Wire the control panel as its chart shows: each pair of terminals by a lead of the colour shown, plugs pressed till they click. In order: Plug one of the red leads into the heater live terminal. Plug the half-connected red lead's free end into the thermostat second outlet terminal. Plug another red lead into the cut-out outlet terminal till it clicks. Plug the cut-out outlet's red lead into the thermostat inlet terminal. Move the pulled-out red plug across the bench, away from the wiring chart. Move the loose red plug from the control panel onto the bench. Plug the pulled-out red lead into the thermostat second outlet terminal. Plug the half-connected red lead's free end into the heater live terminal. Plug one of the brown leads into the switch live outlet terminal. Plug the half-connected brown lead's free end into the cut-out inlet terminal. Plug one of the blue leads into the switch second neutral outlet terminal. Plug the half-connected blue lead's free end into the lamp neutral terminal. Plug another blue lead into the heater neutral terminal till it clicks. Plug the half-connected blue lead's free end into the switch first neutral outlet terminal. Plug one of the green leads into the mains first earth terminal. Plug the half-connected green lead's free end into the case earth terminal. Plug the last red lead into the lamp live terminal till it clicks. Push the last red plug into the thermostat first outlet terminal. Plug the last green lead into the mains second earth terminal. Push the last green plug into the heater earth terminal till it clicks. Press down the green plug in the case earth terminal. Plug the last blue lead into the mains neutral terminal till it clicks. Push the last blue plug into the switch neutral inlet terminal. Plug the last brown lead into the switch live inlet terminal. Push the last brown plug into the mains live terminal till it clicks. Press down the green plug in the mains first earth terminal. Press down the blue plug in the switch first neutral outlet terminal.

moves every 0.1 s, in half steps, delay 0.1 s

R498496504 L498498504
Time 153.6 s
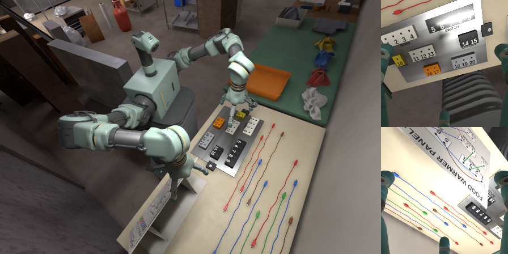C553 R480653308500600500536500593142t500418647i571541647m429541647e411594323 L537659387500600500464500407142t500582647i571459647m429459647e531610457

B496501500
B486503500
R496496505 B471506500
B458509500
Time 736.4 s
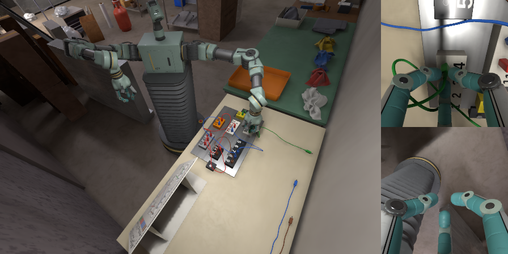C553 R396664430500600500401500512023t500481646i517509647m483510647e337606468 L570719403503600501400503507017t500518647i515492646m487493646e570647473

Lm493495502
Lm494496501
L498494504m494496501
L498480504m495497501
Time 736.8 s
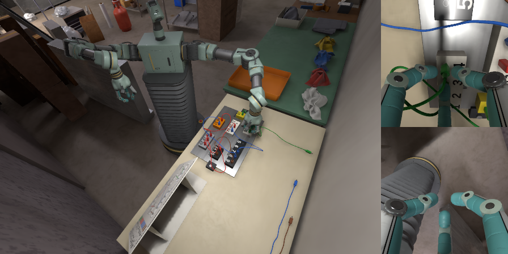C553 R396664430500600500401500512023t500481646i517509647m483510647e337606468 L570719403503600500400503507023t500520646i517490646m483491646e570647473

L498462504
L498436504
L498418504m498498501
L497410503m502501500
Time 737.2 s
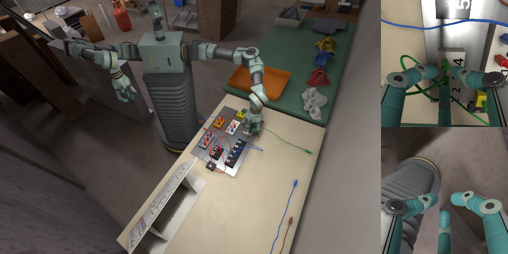C553 R397664430500600500401500512023t500481646i517509647m483510647e337606468 L570713403504600500400503506026t500520646i517490646m479488647e570645473

L497414503m504502500
L497428501
L499444502
L501464503
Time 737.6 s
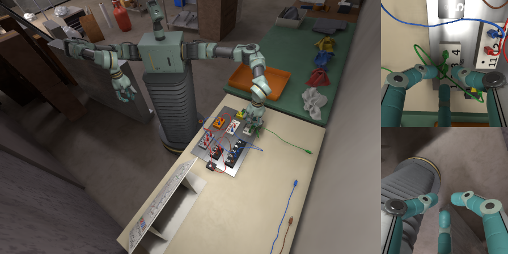C553 R396664430500600500401500512023t500481646i517509647m483510647e337606468 L570700403503600500400503507024t500520646i517490646m483490647e570640474

hold
hold
hold
hold
L497496503 B503501504
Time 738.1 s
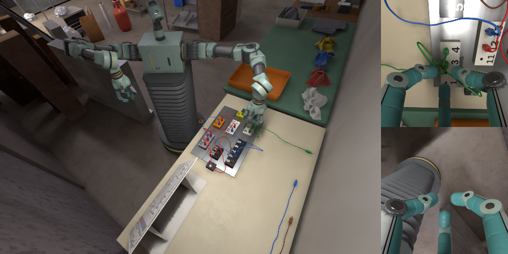C553 R396664430500600500401500512023t500481646i517509647m483510647e337606468 L570698403503600500400503507023t500520646i517490646m483490647e570639474

B510506515
B521512532
B532518548
B540523561
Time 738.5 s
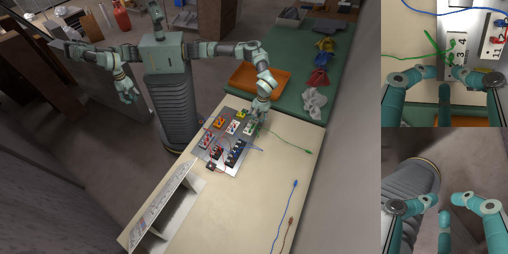C553 R404664423501600499400501506023t500481646i517509647m483510647e342606460 L579697407504600500400504501023t500520646i517490646m483490647e574639475

B545528569
B547529572
B546528571
B542525565
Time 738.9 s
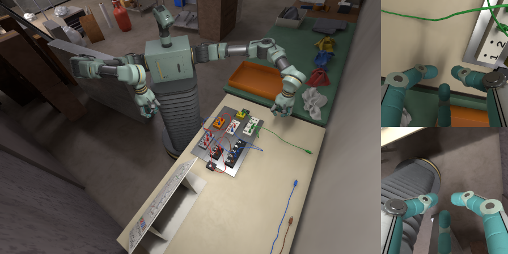C553 R442665395500600500401500484023t500481646i517509647m483510647e374606416 L616698417503600502402503479023t500520646i517490646m483490647e596639486

B535521554
B525515539
B514508522
hold
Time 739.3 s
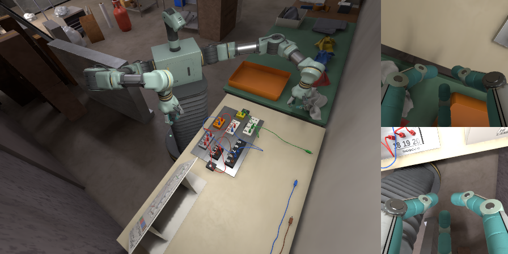C553 R465665385500600500404500472023t500481646i517509647m483510647e393606398 L635699428503600502406503467023t500520646i517490646m483490647e607639494

hold
hold
hold
hold
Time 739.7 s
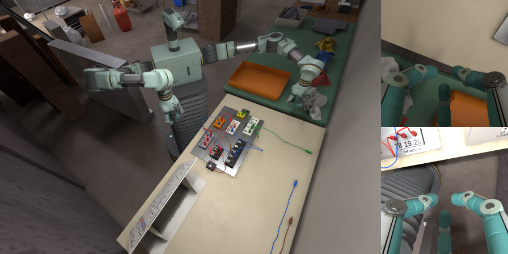C553 R463664386501600500404500472023t500481646i517509647m483510647e393606398 L633697429503600501406504467023t500520646i517490646m483490647e606639494

hold
hold
hold
hold
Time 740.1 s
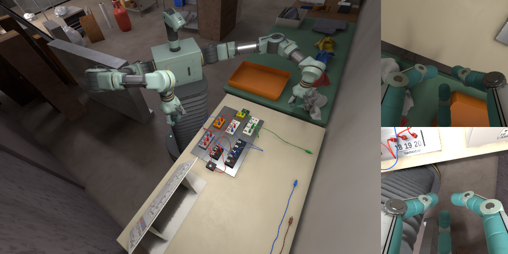C553 R464664385500600500404500472023t500481646i517509647m483510647e394606398 L635698428503600502406503467023t500520646i517490646m483490647e606639493

R497498503 L498496489498488504500t500498499i498501499m503502498
L503498473495474510500t500494498i492504497m509505496
R500500500 L506498459494462514500t500498499i497502499m503502498
L505498455491456517500t500495498i492504497m508505497
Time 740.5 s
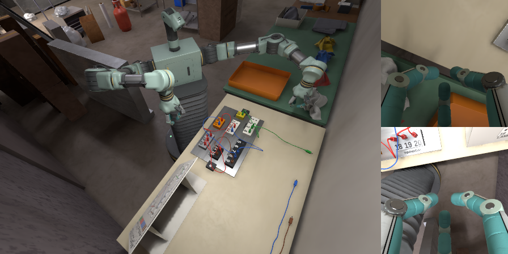C553 R464664386500600500404500472023t500481646i517509647m483510647e394606398 L635698426500600501408500460015t500516645i513492645m488493645e606639492

L505496455491452517500t500502502i503498502m496498503
L504496456488452516500t500502502m496498503
L504496456487452515500
L505498458487452515500i502499501
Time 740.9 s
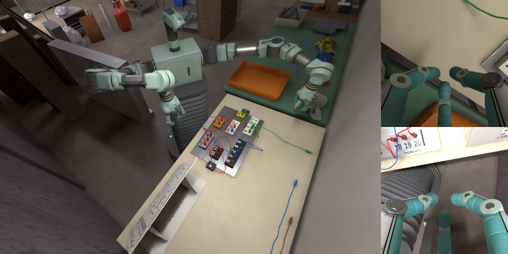C553 R464664385500600500404500472023t500481646i517509647m483510647e394606398 L636698418491599495422490439017t500517647i514491646m486492647e605639484

L504500456485450513500m499499500
L504502456484450512500
L502506458484450512500
L502510460482452510500
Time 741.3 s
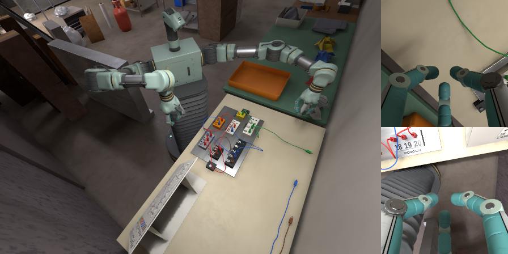C553 R464664385500600500404500472023t500481646i517509647m483510647e394606398 L637699411487598484442479421019t500518647i515491647m485491647e604642479

L502512460481452509500
L500516462480452508500
L500518462480450508500
L502520463478450506500
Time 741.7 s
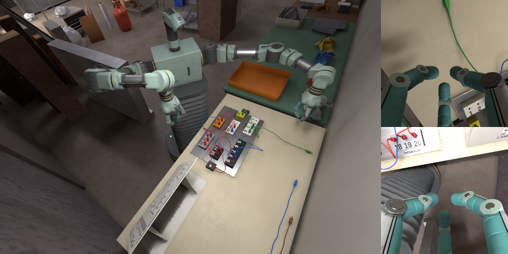C553 R464664385500600500404500472023t500481646i517509647m483510647e394606398 L637702403488594469469467411019t500518647i515491647m485491647e605646480

L500522465478450506500
L499524466479452503500
L499526469479452503500
L499526469479452500500
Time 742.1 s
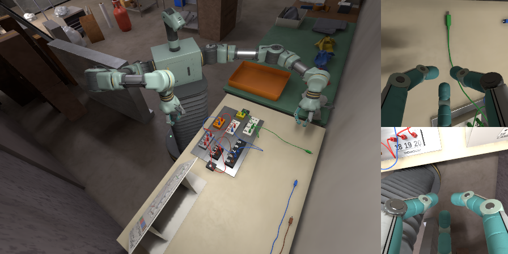C553 R464664385500600500404500472023t500481646i517509647m483510647e394606398 L638705398494591458491458410019t500518647i515491647m485491647e606649483

L499528469477450499500
L499530469479450498500
L497532470479450498500
L497532470479450495500
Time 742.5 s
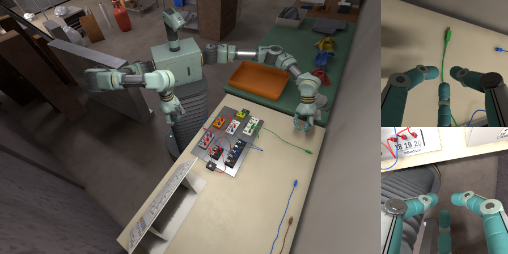C553 R464664386500600500404500472023t500481646i517509647m483510647e394606398 L639710392507586449514448416019t500518647i515491647m485491647e607653487

L497532470479450495500
L496534469479450492500
L494532470479452492500
L494534470481452491500
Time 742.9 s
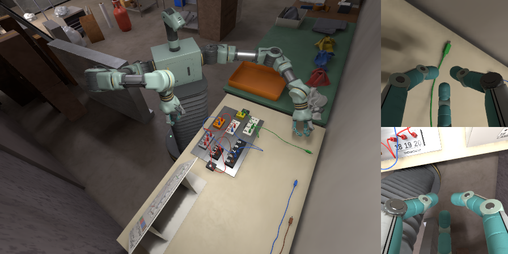C553 R464664385500600500404500472023t500481646i517509647m483510647e394606398 L640716387525579444533439428019t500518647i515491647m485491647e607656488

L496532469482452489500
L496532469481450488500e486526445
L496532469482450486500
L497532467484452485500
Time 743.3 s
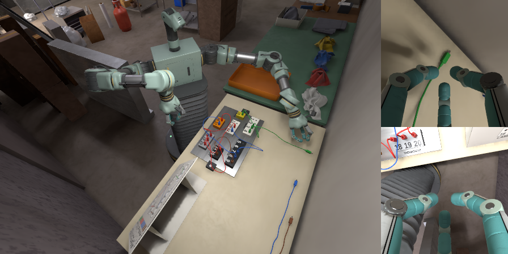C553 R464664385500600500404500472023t500481646i517509647m483510647e394606398 L640722382544572446546431445019t500518647i515491647m485491647e605660483

L497532470486460488500
L499528472491470490500
L499518482
hold
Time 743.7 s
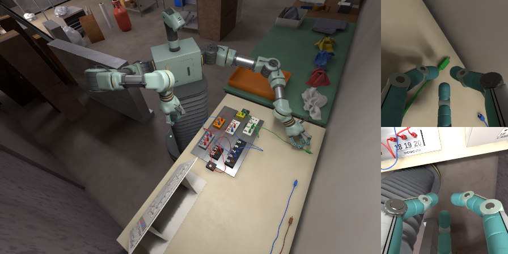C553 R464665385500600500404500472023t500481646i517509647m483510647e394606398 L641727377559565453552424461019t500518647i515491647m485491647e601666472

L499500499499496499500
hold
hold
hold
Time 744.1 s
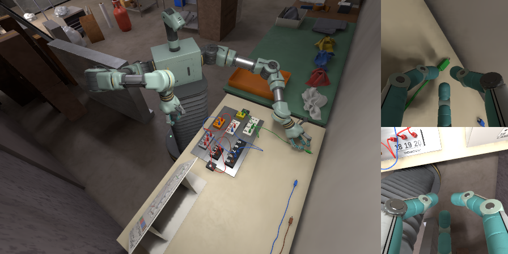C553 R464664386500600500404500472023t500481646i517509647m483510647e394606398 L641728377561565453552424462019t500518647i515491647m485491647e601666471

L508498490501502499500
L519500480
L528506469503504500500
L533512465503504500500
L524516473
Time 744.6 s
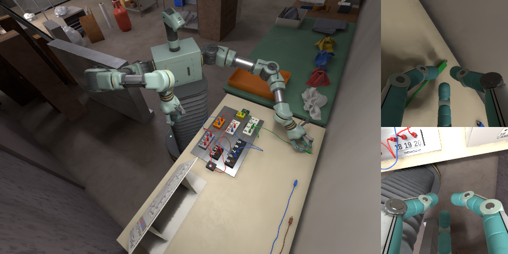C553 R464664386500600500404500472023t500481646i517509647m483510647e394606398 L643728374560565453552424461019t500518647i515491647m485491647e600667468

L515518484
L500516492
L495516494
L490516492
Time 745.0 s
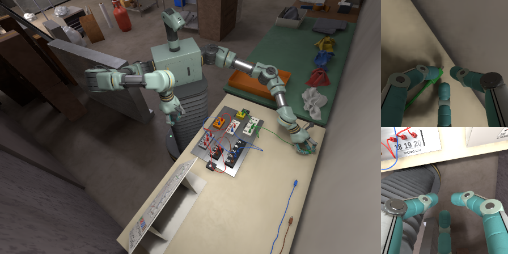C553 R464665385500600500404500472023t500481646i517509647m483510647e394606398 L647732370559565453552424460019t500518647i515491647m485491647e597670463

L490520492
L493516495
hold
hold
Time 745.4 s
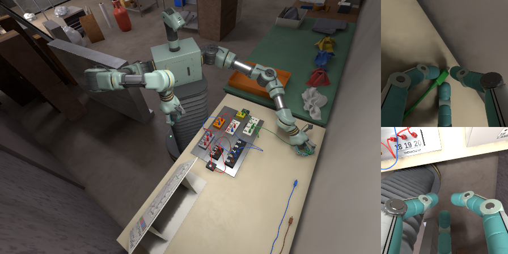C553 R464664386500600500404500472023t500481646i517509647m483510647e394606398 L646734369560565453551424460018t500518647i516493646m486493646e595672461

hold
Li499496501m498496501
Li499495501
Lt500498500i484506493m516507491
Li483506491
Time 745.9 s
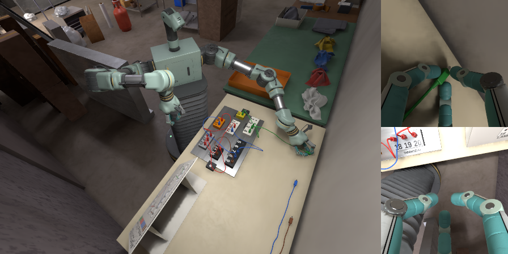C553 R464664386500600500404500472023t500481646i517509647m483510647e394606398 L646735369560565453551424460017t500518647i515494646m486494645e595672461

Li487504493m514506493
Li488499495m512502494
Lm512500495
Lt500498499m512500494
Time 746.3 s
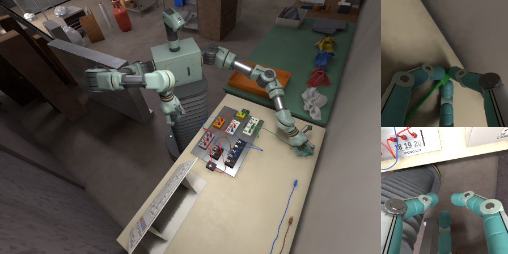C553 R464665385500600500404500472023t500481646i517509647m483510647e394606398 L646736368559565453551424460010t500516647i512499644m489498643e595672461

hold
hold
hold
hold
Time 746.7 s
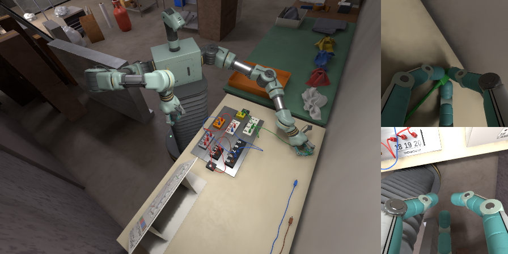C553 R464664385500600500404500472023t500481646i517509647m483510647e394606398 L646736369560565453551424460009t500515646i512498644m489498643e595672461

Lt500501501i483505490m516506490
hold
Lm516505490
Li483503491
Lt500499499m516502491
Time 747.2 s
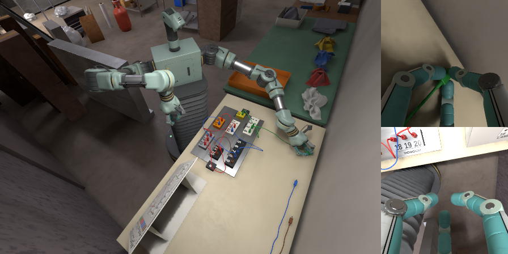C553 R464664385500600500404500472023t500481646i517509647m483510647e394606398 L646736369559565453551424460010t500516647i512500643m489500642e595672461

hold
Lt500498498
hold
hold
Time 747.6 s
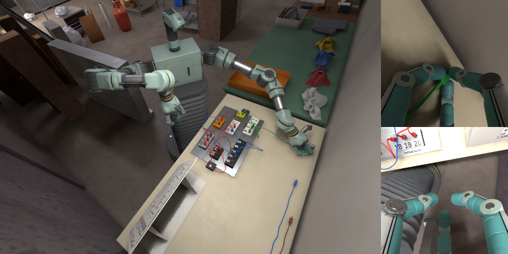C553 R464664385500600500404500472023t500481646i517509647m483510647e394606398 L646736369559565453551424460009t500516646i512500643m489499642e595672461

hold
L496476501
L493456504503498503500
L482428510505494506500
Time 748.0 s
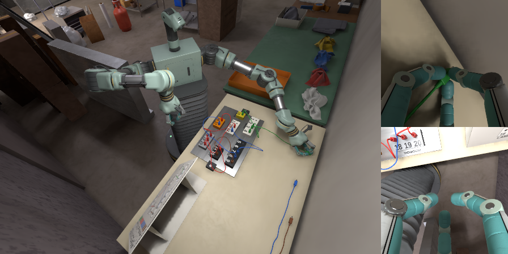C553 R464664385500600500404500472023t500481646i517509647m483510647e394606398 L646735369560565453551424460009t500515646i512500643m489499642e595672461

L465412521511488512500
L446394530513482518500e514420509
L432384538516478523500
L423376543516476526500
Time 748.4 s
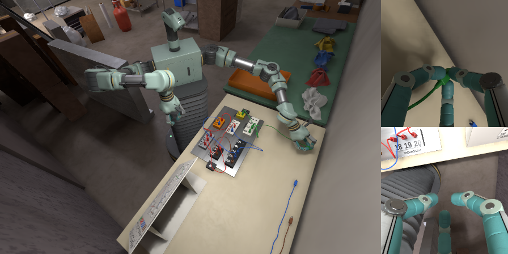C553 R464664385500600500404500472023t500481646i517509647m483510647e394606398 L639719372557572462560431460009t500515646i512500644m489499642e598660464

L421376547517474528500
L417376548517474531500
L421382547516474529500
L440412535512480522500
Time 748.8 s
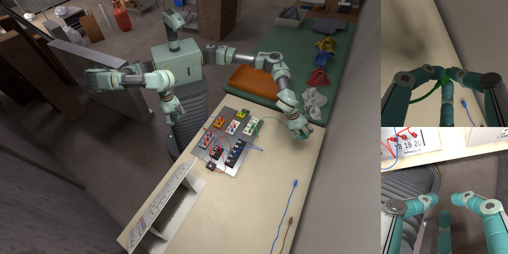C553 R464664385500600500404500472023t500481646i517509647m483510647e394606398 L629703379551582474573443463009t500515646i512500644m489499642e599650465

hold
L483478508
hold
hold
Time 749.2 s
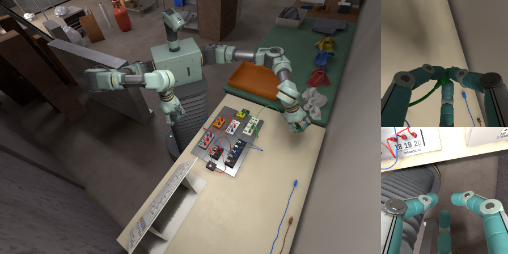C553 R464664385500600500404500472023t500481646i517509647m483510647e394606398 L623695382546586481580450467009t500515646i512500643m489499642e599643465

hold
hold
hold
L497496503
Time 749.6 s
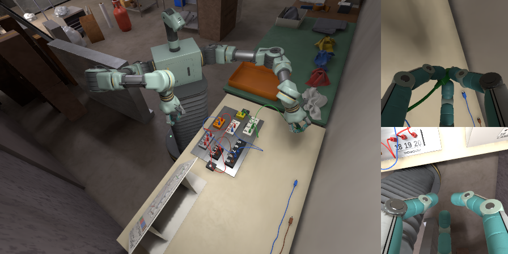C553 R464664385500600500404500472023t500481646i517509647m483510647e394606398 L623695382546587481580450467009t500515646i512500643m489499642e598642465

hold
L491486505500498503500
L469452520504490510500
L446416533508484520500
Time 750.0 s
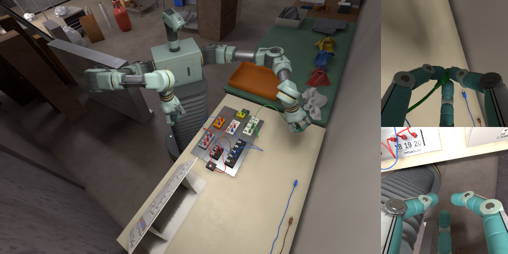C553 R464664385500600500404500472023t500481646i517509647m483510647e394606398 L622695383546587481580451467009t500515646i512500643m489499642e598642465

L427390542510478526500
L420380548511474530500
L415380550510474532500
L414384551508474533500
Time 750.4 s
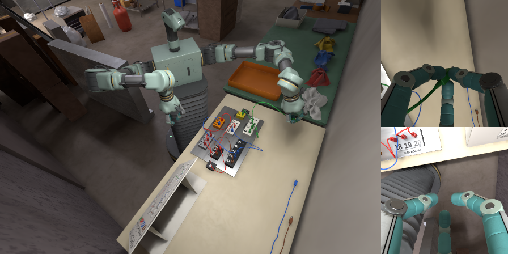C553 R464664386500600500404500472023t500481646i517509647m483510647e394606398 L612679389535593490590463475009t500515646i512500643m489499642e597633465

L407392555505474533500
L399404562505474533500
L389420568505472533500
L382438572505472533500
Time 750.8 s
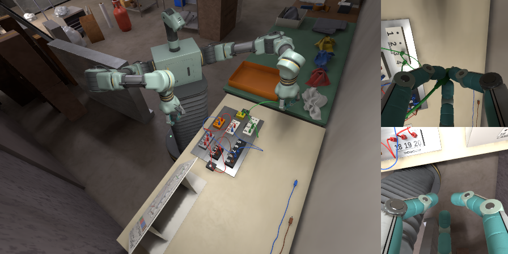C553 R464664385500600500404500472023t500481646i517509647m483510647e394606398 L595662399517598497598483489009t500515646i512500644m489499642e595621469

L377456576504472534500
L374474579501474534500
L373488580501474534500
L374504579500474533500
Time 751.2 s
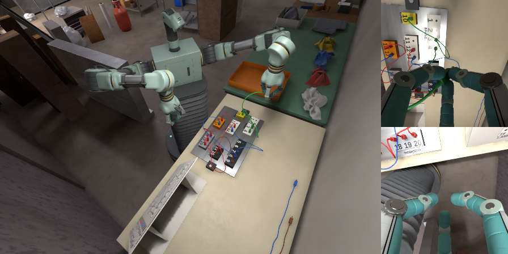C553 R464664385500600500404500472023t500481646i517509647m483510647e394606398 L575656411500600499600500503009t500515646i512500644m489499642e597622474

L379526578498474534500
L390554570498474534500
L414588557497472535500
L441616540496472534500
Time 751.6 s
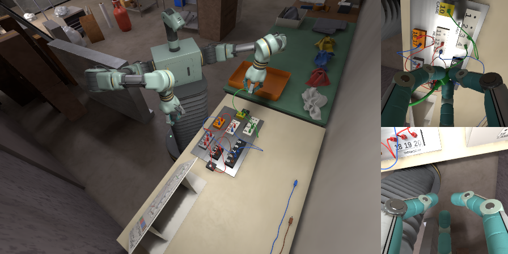C553 R464664385500600500404500472023t500481646i517509647m483510647e394606398 L557663421483598497597517516009t500515646i512500644m489499642e602634477

L469636523493472534500e532612562
L491644511493472534500
L504648504490472533500
L508646500489474532500
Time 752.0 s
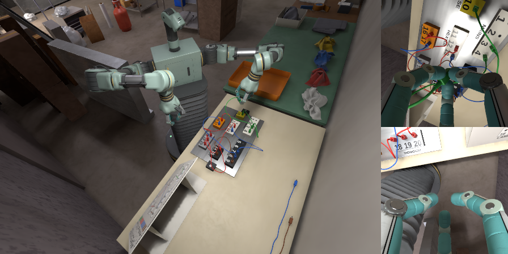C553 R464664385500600500404500472023t500481646i517509647m483510647e394606398 L554682423469595490590533528009t500515646i512500644m489499642e606647484

L510642499489474529500
L509634498490478525500
L506618500492482518500
L503598500494488511500
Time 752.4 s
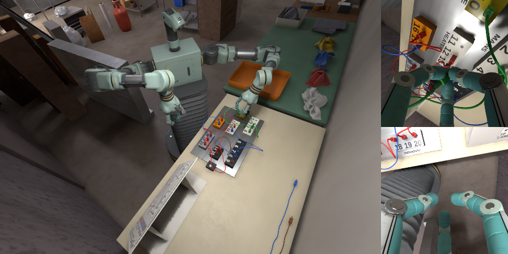C553 R464664386500600500404500472023t500481646i517509647m483510647e394606398 L555707423455587480579549538009t500515646i512500644m489499642e608661500

L501574501
L499552501497498503500
L497530503
L497514503
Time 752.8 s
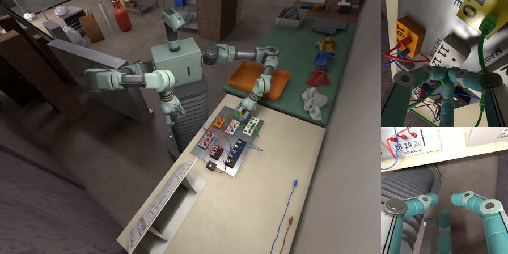C553 R464664385500600500404500472023t500481646i517509647m483510647e394606398 L556717422454586477576552539009t500515646i512500644m489499642e608663502

hold
hold
hold
L497502500498500510500
L496508498498500518500
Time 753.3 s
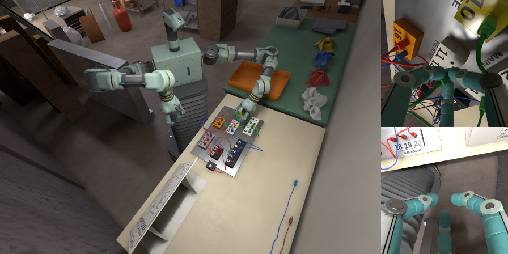C553 R464664385500600500404500472023t500481646i517509647m483510647e394606398 L556718423454586477576552539009t500515646i512500644m489499642e608664502

L497512497494500527500
L497514497494498527500
L499512499495498521500
hold
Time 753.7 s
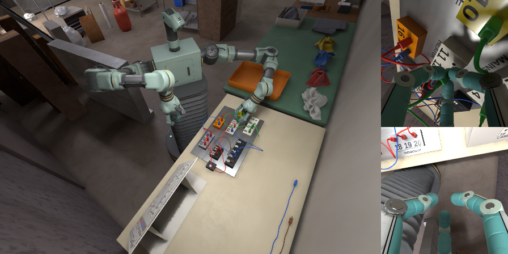C553 R464664385500600500404500472023t500481646i517509647m483510647e394606398 L555720422443578475569562537009t500515646i512500644m489499642e607666504

L497504503500500506500
L497504503
L497506503
L499508501
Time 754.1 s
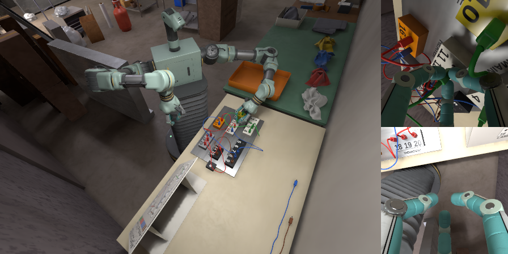C553 R464664385500600500404500472023t500481646i517509647m483510647e394606398 L555721422440576474566565537009t500515646i512500644m489499642e607666505

L499510501
L499510501
L497510500
hold
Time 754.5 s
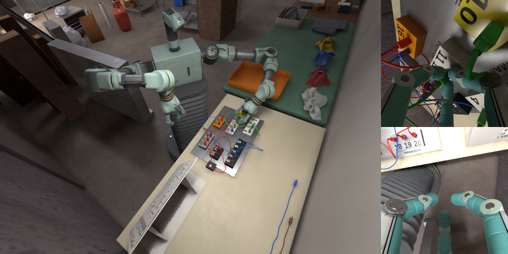C553 R464664386500600500404500472023t500481646i517509647m483510647e394606398 L555722422440576474566565537009t500515645i512500644m490499642e607666505

L496506501t500501502
Lt500502503
Lt500502503
hold
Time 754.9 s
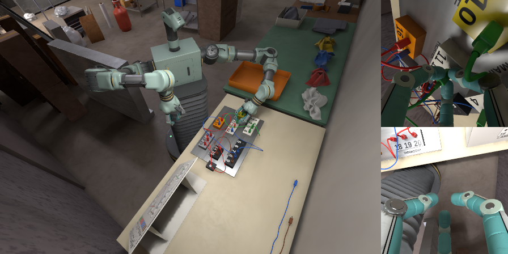C553 R464664386500600500404500472023t500481646i517509647m483510647e394606398 L555723422440576474566565537009t500516647i512499644m490499642e607667505

hold
Lt500500499
L496506501
L496510501
L496512501t500499499
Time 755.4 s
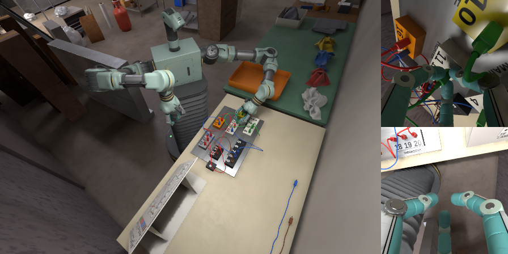C553 R464664386500600500404500472023t500481646i517509647m483510647e394606398 L555723422440576474566565537010t500516647i512499644m490499642e607667505

L496514501t500498498
L496514501t500498498
L496514501
L496514501i483505491
